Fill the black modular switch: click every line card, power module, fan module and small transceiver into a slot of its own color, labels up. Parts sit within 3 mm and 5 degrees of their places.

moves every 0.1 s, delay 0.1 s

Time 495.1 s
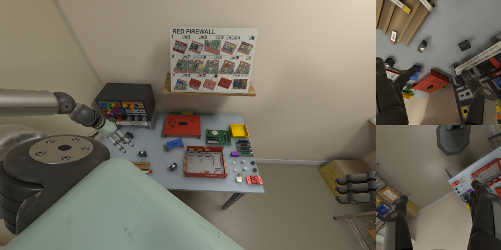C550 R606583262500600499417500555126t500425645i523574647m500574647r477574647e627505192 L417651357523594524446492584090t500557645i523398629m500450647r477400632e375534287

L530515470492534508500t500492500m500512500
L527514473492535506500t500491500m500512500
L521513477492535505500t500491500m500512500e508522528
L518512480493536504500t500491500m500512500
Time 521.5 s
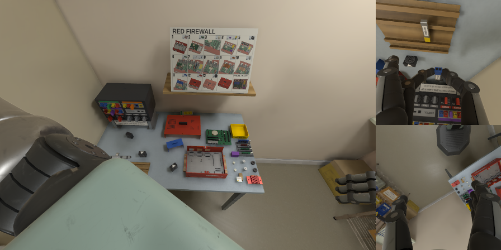C550 R606584262500600499417500555126t500425645i523574647m500574647r477574647e627505192 L407670335504587550400502504010t500515645i523416643m500487647r477420645e381534304

L516471537
L516471537i500502501r500501500
L517471538501500500500
L516470538
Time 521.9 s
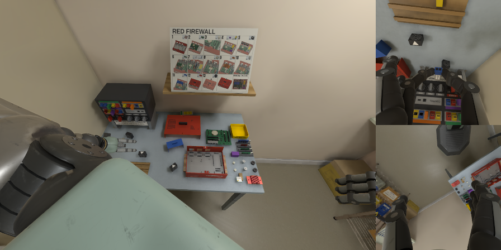C550 R606584262500600499417500555126t500425645i523574647m500574647r477574647e627505192 L413659350504586550400502504010t500515645i523416643m500487647r477421645e381526300

L515471538
L516471538
L516471538500499501500
L516471538
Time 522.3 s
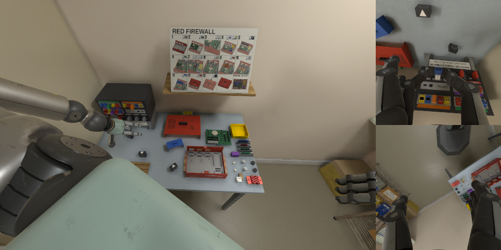C550 R606584262500600499417500555126t500425645i523574647m500574647r477574647e627505192 L420645370503586551400501504010t500515645i523417643m500487647r477422645e382523299

L514476536
L511480535
L507488530
L503496521
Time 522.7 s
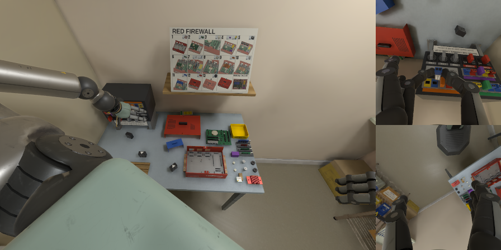C550 R605584262500600499417500555126t500425645i523574647m500574647r477574647e627505191 L425636385503586551400501503010t500515645i523417643m500487647r477422645e383527303

L500499512
hold
hold
hold
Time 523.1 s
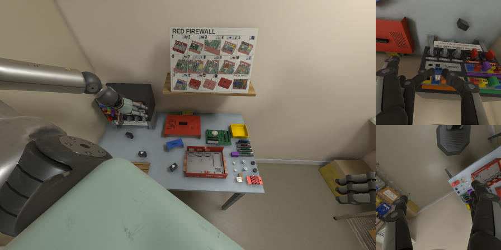C550 R605583262500600499417500555126t500425645i523574647m500574647r477574647e627505191 L425637388503586551400501503010t500515645i523417643m500487647r477422645e383529305

hold
L502500500501501499500
L502501500502501499500
L502500500502501498500
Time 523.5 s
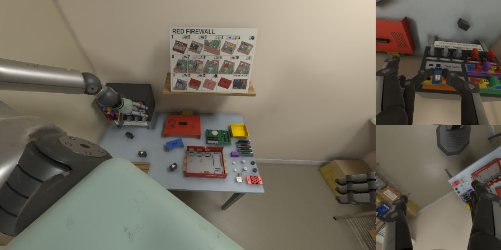C550 R605584262500600499417500555126t500425645i523574647m500574647r477574647e627505191 L425637389504586551400502504010t500515645i523417643m500487647r477422645e383529305

L501500499
L501499499501501499500
hold
L501499499
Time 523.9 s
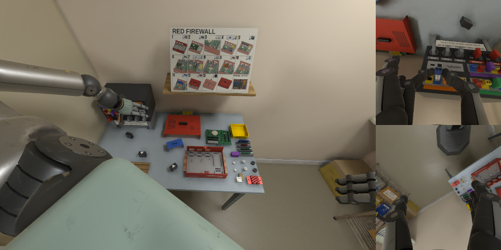C550 R605583262500600499417500555126t500425645i523574647m500574647r477574647e627505191 L426637389506585553400503506010t500515645i523417643m500487647r477422645e383529305

hold
hold
hold
L500499501
L500499503
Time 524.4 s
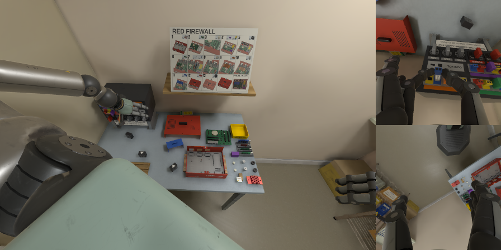C550 R605583262500600499417500555126t500425645i523574647m500574647r477574647e627505191 L426637389506585553400503506010t500515645i523417643m500487647r477422645e383529305

L500499504
L501499504
L501499502
hold
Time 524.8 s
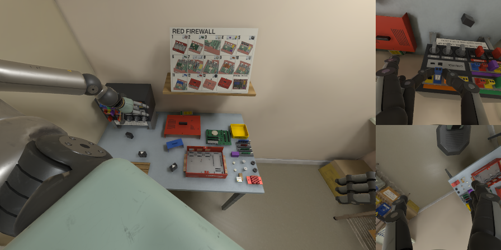C550 R605583262500600499417500555126t500425645i523574647m500574647r477574647e627505191 L426637391506585553400504506010t500515645i523417643m500487647r477422645e383530306

hold
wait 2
L500499501
L500499504
L500499505
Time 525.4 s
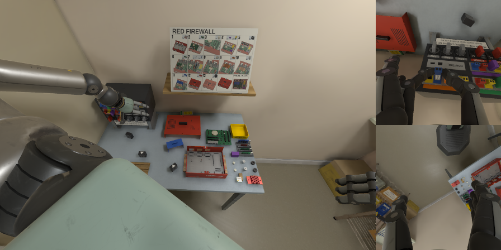C550 R605583262500600499417500555126t500425645i523574647m500574647r477574647e627505191 L426637392506585553400504505010t500515645i523417643m500487647r477422645e383530306

L501499504
L501499502
hold
hold
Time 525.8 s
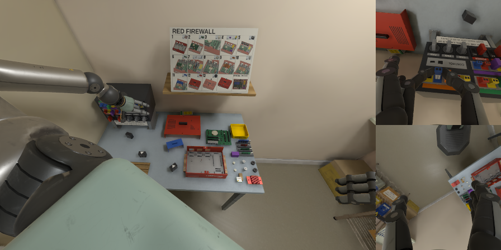C550 R605583262500600499417500555126t500425645i523574647m500574647r477574647e627505191 L426638394506585553400504505010t500515645i523417643m500487647r477422645e383532307

hold
hold
Lt500495499i500501500m500509497r500501500
Lt500498499m500503499r500501500
Lt500501500i500499500m500499500r500499500
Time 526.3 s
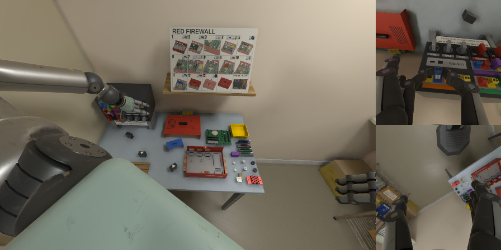C550 R605583262500600499417500555126t500425645i523574647m500574647r477574647e627505191 L426638394506585553400504505011t500515645i523419644m500486647r477423645e383532307

Li500499500r500499500
Lt500501500m500499500
Lt500501500
Lt500503500m500497500
Lt500506500i500494496m500495500r500492496
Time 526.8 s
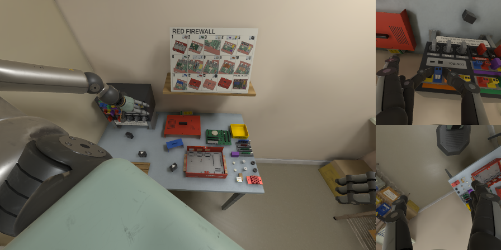C550 R605583262500600499417500555126t500425645i523574647m500574647r477574647e627505191 L426638394506585553400504505015t500516645i523417643m500484647r477421645e383532307

Li500490493r500486492
Li500488492r500486492
Li500487491r500487491
Li500489492r500489491
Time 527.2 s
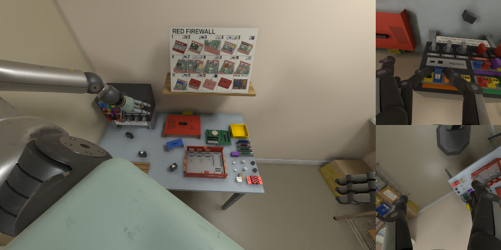C550 R605583262500600499417500555126t500425645i523574647m500574647r477574647e627505191 L426638394506585553400504505024t500522645i523409638m500480647r477410639e383532307

L500498497501501500500i500493494r500491493
L500499488502503500500i500496497r500494495
L501499480503506501500
L508500480503507502500i500497497
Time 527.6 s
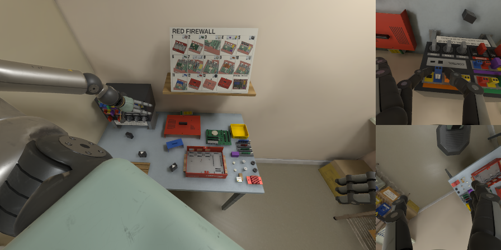C550 R605584262500600499417500555126t500425645i523574647m500574647r477574647e627505191 L426637392507584554400503507025t500522645i523400631m500480647r477398630e383530306

L515501487503507502500i500499498
L515501496502505501500i500499499
L509501505
L504500512501501500500
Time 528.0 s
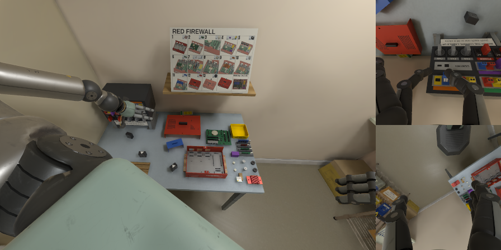C550 R605583262500600499417500555126t500425645i523574647m500574647r477574647e627505192 L431638388510582556401500517025t500522645i523398629m500480647r477398629e383529305

L502499516
L501498519
L501500515
L500499515
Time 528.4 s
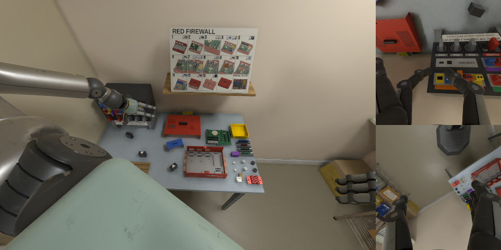C550 R605584262500600499417500555126t500425645i523574647m500574647r477574647e627505192 L432638394510582557402500518024t500522645i523397629m500480647r477398629e383533308

L501499512
L501496514501500500500
L502495517
L502495517t500503501
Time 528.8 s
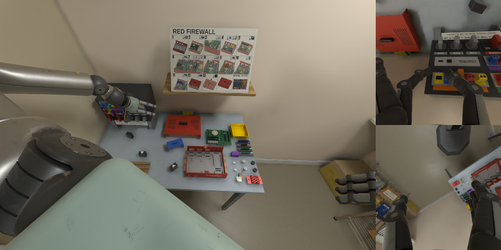C550 R606583262500600500417500555126t500425645i523574647m500574647r477574647e627505193 L432639398510583555401500517023t500520644i523397629m500480647r477398629e384536311

hold
L502495516t500504501
Lt500505502
L502495514
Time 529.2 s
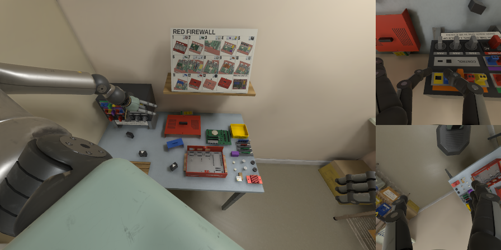C549 R606583262500600500417500555126t500425645i523574647m500574647r477574647e627505193 L432639399509583555401500516023t500520644i523397629m500480647r477398629e384538313

L502495504t500506502
L501495492t500506502
L500498478502506500500
L499503466501510500500
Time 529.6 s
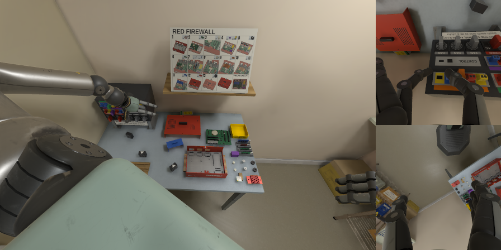C550 R606583262500600499417500555126t500425645i523574647m500574647r477574647e627505192 L433639396510582556401501516026t500523645i523397629m500480647r477398629e384535309

L500510469501517500500t500499500
L500515479502524500500t500497499
L501523487503530499500
L502529490503534499500
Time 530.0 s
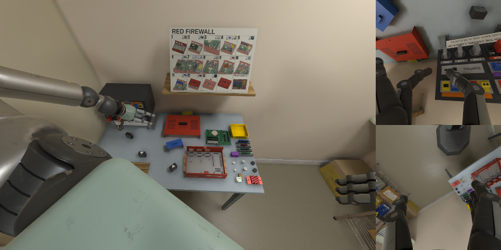C550 R605583262500600500417500555126t500425645i523574647m500574647r477574647e627505192 L433644385526581553410499544027t500524645i523397629m500480647r477398629e383530307

L502533491503536498500
L500533490503536497500
L499534487503536496500
L499535485502536495500
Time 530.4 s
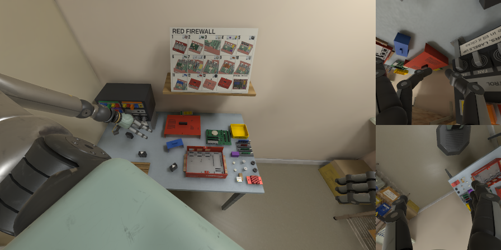C550 R606584262500600499417500555126t500425645i523574647m500574647r477574647e627505191 L434659380553577535446499584026t500523645i523397629m500480647r477398629e384541312

L499535483502535495500
L499534482501534495500
L500529481500531496500
L501521481500527497500
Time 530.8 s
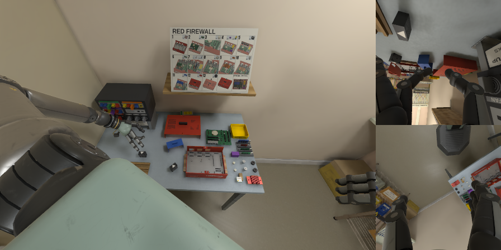C550 R605583262500600499417500555126t500425645i523574647m500574647r477574647e627505191 L434673374568573509488499599026t500523645i523397629m500480647r477398629e386556317

L501511483500520498500
L501504485500514499500
L500502484500513501500
L499501481501515501500
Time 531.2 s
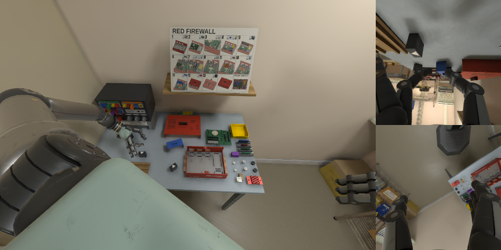C550 R606584262500600499417500555126t500425645i523574647m500574647r477574647e627505191 L434679366570570487519499598026t500523645i523397629m500480647r477398629e390567320

L498500474501521502500
L496498466501527503500
L493496461502531504500
L489495457503535505500
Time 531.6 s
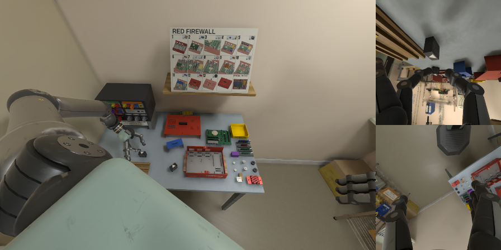C550 R605583262500600499417500555126t500425645i523574647m500574647r477574647e627505191 L432680354559573465553499585026t500523645i523397629m500480647r477398629e393569324

L485496457503536505500
L482498458502537504500
L479502460502536503500
L478505463502535503500
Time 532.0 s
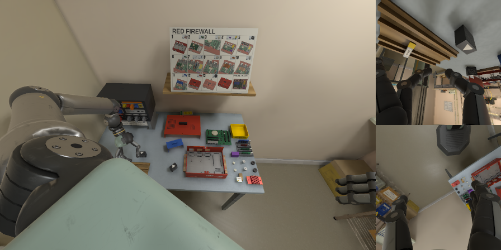C550 R605584262500600499417500555126t500425645i523574647m500574647r477574647e627505191 L426679338533577446585500552026t500523645i523397629m500480647r477398629e394568325

L477506467502532503500
L480508475501527503500
L486512489501519502500
L493515504501511501500
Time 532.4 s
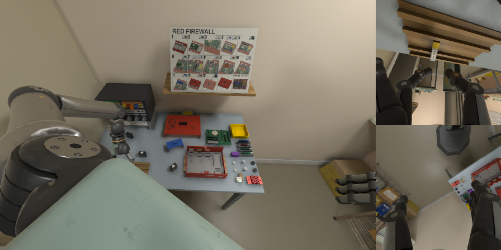C550 R605583262500600499417500555126t500425645i523574647m500574647r477574647e627505191 L415682324501580440600503505026t500523645i523397629m500480647r477398629e394569325

L497515512500505501500e516513512
L500512515
L501507511
L500503503
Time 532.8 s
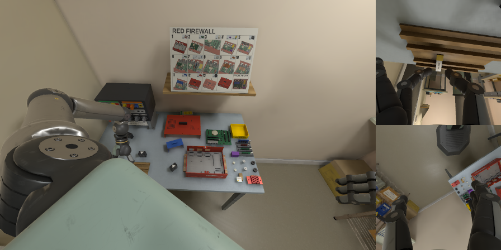C550 R605583262500600499417500555126t500425645i523574647m500574647r477574647e627505191 L414688329496580440600504498026t500523645i523397629m500480647r477398629e399573329

hold
hold
hold
hold
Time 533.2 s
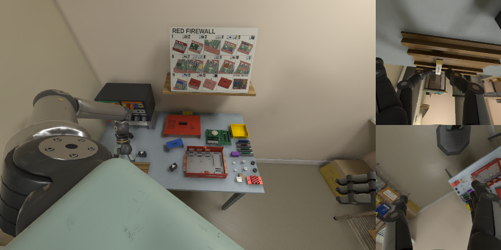C550 R605583262500600499417500555126t500425645i523574647m500574647r477574647e627505191 L414689330496580440600504498026t500523645i523397629m500480647r477398629e400574330

L501505499500502500500
L502511499500504499500
L502512499
L500511499
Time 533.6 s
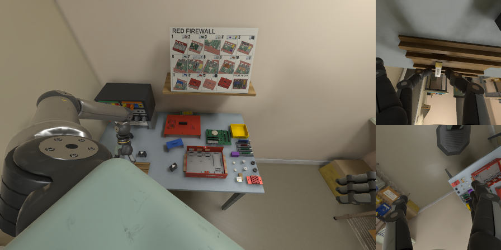C550 R605583262500600499417500555126t500425645i523574647m500574647r477574647e627505191 L414691330495580440600503495026t500523645i523397629m500480647r477398629e402576330

L500506498
L500502498
hold
hold
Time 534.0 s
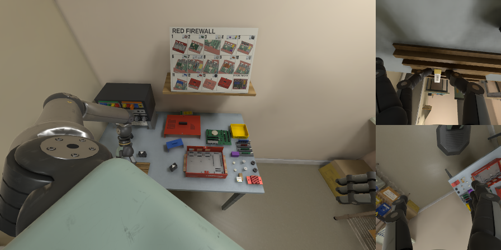C550 R605583262500600499417500555126t500425645i523574647m500574647r477574647e627505191 L414695330495580440600503495026t500523645i523397629m500480647r477398629e403578331

hold
L501500499
L500502498
L500502498
L500503498
hold
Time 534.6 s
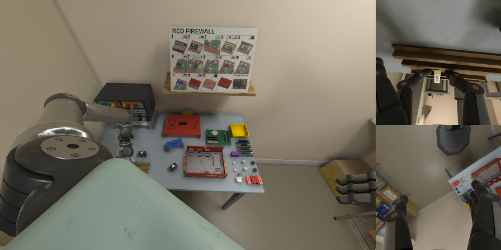C550 R605583262500600499417500555126t500425645i523574647m500574647r477574647e627505191 L414695330495580440600502495025t500522644i523397629m500480647r477398629e403578331

Lt500501501
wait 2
L498501498t500499501m500505499
L498499499t500497501m500506500
Lm500506500
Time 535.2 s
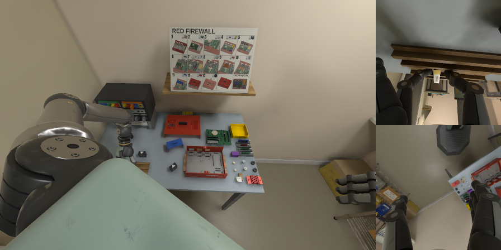C550 R605583262500600499417500555126t500425645i523574647m500574647r477574647e627505191 L414695330495580440600502495022t500521645i523397629m500481647r477398629e403578331

Lt500495500m500505500
Lt500495500m500506500
Lt500495500m500506500
Lt500499499m500504498
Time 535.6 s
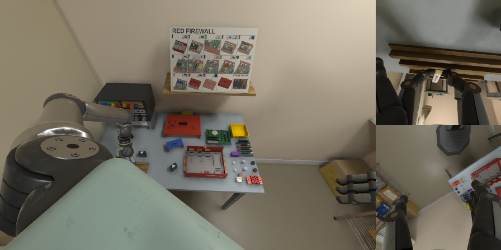C550 R605583262500600499417500555126t500425645i523574647m500574647r477574647e627505191 L414695330495580440600502495013t500517645i523397629m500486648r477398629e403578331

Lt500496498i500504503m500509496r500503503
Lt500494497i500506505m500512494r500506505
Lt500495498i500506505m500507497r500506505
Lt500496499i500506505m500505498r500506505
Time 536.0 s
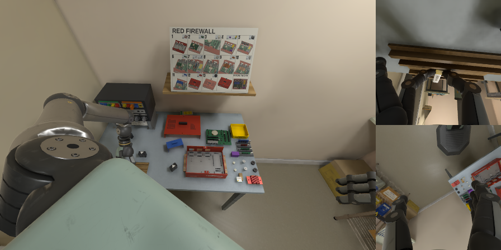C550 R605583262500600499417500555126t500425645i523574647m500574647r477574647e627505191 L414695330495580440600503494011t500517645i523401632m500488646r477401632e403578331

Lt500498499i500506505m500504498r500506505
Li500507505r500506504
L500499498i500504503r500502502
L500496498i500501501
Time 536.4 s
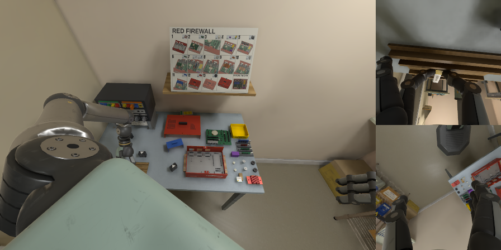C550 R605583262500600499417500555126t500425645i523574647m500574647r477574647e627505191 L414695329495580440600503494012t500517644i523409638m500487646r477409638e403578331

L500492499i500501500r500501500
L500488499i500499499r500499499
L500486498
L500484499i500500499r500501500
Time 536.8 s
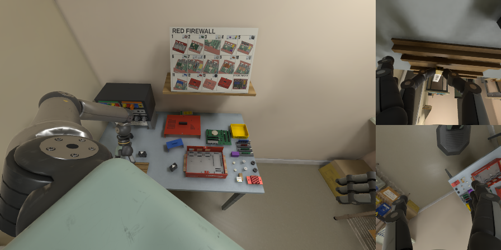C550 R605583262500600499417500555126t500425645i523574647m500574647r477574647e627505191 L414691329494580440600503494012t500517644i523409638m500487646r477408638e402576330

L501484499
L500489499
L500495498
hold
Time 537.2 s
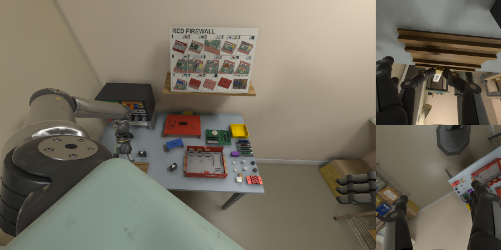C550 R605583262500600499417500555126t500425645i523574647m500574647r477574647e627505191 L414686329494580440600503494012t500517644i523410638m500487646r477410638e399572329

hold
hold
L502495503502492502500
L503490508505483504500
L504485512507475506500
